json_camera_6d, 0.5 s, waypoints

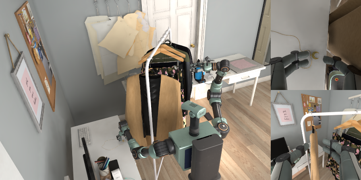R 430 -167 1636, -92 3 40, 32 -54 77, 36, tips 0 -27 145, 12 26 147, -12 26 147. L -116 487 2117, -2 73 68, 96 -18 23, 33, tips 0 26 129, 12 -24 130, -12 -25 131. Camera 1545, -10 -84 -53
{"right": {"position": [0.430, -0.167, 1.636], "rotation": [-0.243, -0.838, -0.488, 0.322, -0.544, 0.775], "gripper": 0.036, "thumb": [0.000, -0.027, 0.145], "index": [0.012, 0.026, 0.147], "middle": [-0.012, 0.026, 0.147]}, "left": {"position": [-0.116, 0.487, 2.117], "rotation": [-0.290, -0.659, 0.694, 0.957, -0.183, 0.225], "gripper": 0.033, "thumb": [0.000, 0.026, 0.129], "index": [0.012, -0.024, 0.130], "middle": [-0.012, -0.025, 0.131]}}

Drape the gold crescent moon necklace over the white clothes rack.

{"right": {"position": [0.430, -0.167, 1.636], "rotation": [-0.243, -0.838, -0.488, 0.322, -0.544, 0.775], "gripper": 0.036, "thumb": [0.000, -0.026, 0.145], "index": [0.012, 0.027, 0.147], "middle": [-0.012, 0.027, 0.147]}, "left": {"position": [-0.117, 0.495, 2.130], "rotation": [-0.098, -0.695, 0.713, 0.995, -0.081, 0.059], "gripper": 0.033, "thumb": [0.000, 0.026, 0.129], "index": [0.012, -0.024, 0.130], "middle": [-0.012, -0.024, 0.130]}}
